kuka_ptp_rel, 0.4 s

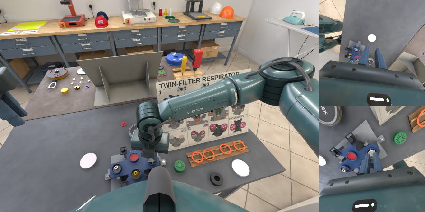R joints 88 9 -108 107 -97 73 -75, 334 27 97, 0 1 -100, -12 -99 -1, 11. L joints 126 80 -104 125 -73 104 -19, 325 334 319, 0 0 -100, 91 42 0, 18. Torso joints 496. Base. Head 0 45. Camera 111 0 566, 71 0 -70, 0 -100 0

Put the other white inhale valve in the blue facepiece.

R: PTP_REL {A1 -0.41, A2 0.15, A3 -0.43, A4 -0.10, A5 -0.53, A6 -0.37, A7 -0.07}
R: GRIP(8.0)
